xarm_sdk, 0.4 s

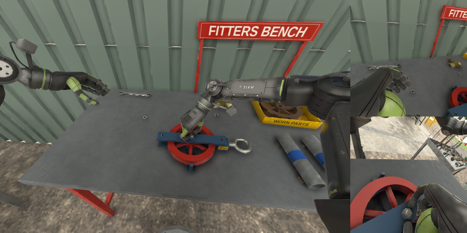R 451 -121 58, -2 1 -100, -40 92 1, 16, tips 12 25 107, 19 68 109, 7 44 64, -10 43 57, -22 42 51. L 534 211 239, -13 -66 -74, -98 20 -1, 61, tips 15 -9 125, 21 -85 126, 4 -85 125, -12 -85 122, -27 -87 109. Base. Head -7 42. Camera 107 -9 495, 74 -9 -67, -12 -99 0
right.set_servo_cartesian([450.8, -120.9, 57.6, 179.3, -0.7, -156.6])
right.set_gripper_position(143)
right.move_thumb(12.4, 25.0, 107.4)
right.move_index(19.0, 67.9, 109.0)
right.move_middle(6.8, 44.3, 64.2)
right.move_ring(-9.9, 42.5, 56.5)
right.move_little(-22.1, 41.6, 51.5)
left.set_servo_cartesian([534.5, 210.9, 239.1, -179.2, -42.3, -101.9])
left.set_gripper_position(540)
left.move_thumb(14.8, -8.7, 124.6)
left.move_index(21.1, -84.6, 125.6)
left.move_middle(3.9, -84.9, 125.2)
left.move_ring(-12.3, -84.8, 121.9)
left.move_little(-27.3, -87.0, 109.1)
base.move(0.0, 0.0, 0.0)
head.move(-7.0, 41.8)

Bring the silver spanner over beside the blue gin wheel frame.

right.set_servo_cartesian([449.7, -124.1, 110.7, 179.3, -0.6, -156.4])
right.set_gripper_position(161)
right.move_thumb(16.5, 23.7, 106.8)
right.move_index(16.6, 70.3, 107.9)
right.move_middle(6.3, 43.1, 72.8)
right.move_ring(-9.9, 41.0, 63.9)
right.move_little(-21.1, 39.5, 58.1)
left.set_servo_cartesian([533.7, 210.5, 239.8, -179.2, -42.3, -101.9])
left.set_gripper_position(542)
left.move_thumb(14.9, -8.7, 124.6)
left.move_index(21.1, -84.4, 125.6)
left.move_middle(3.9, -85.2, 125.4)
left.move_ring(-12.3, -85.4, 122.1)
left.move_little(-27.2, -86.4, 109.2)
